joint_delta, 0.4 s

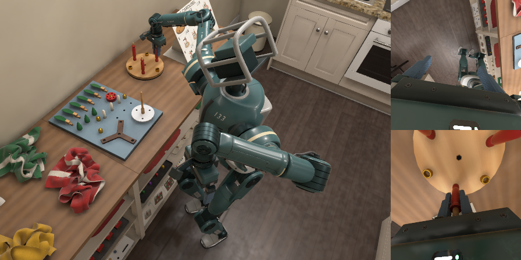R joints 65 124 -95 78 -70 68 -72, 73 -725 91, 0 0 -100, 38 -93 0, 19. L joints -5 133 38 98 -41 106 -147, 333 304 448, 0 0 -100, 0 -100 0, 110. Torso joints 425. Base. Camera 581 668 1232, -32 -54 -78, -90 43 8

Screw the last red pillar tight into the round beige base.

R431494508496557464919481 L499501500499501500500500 B500500500
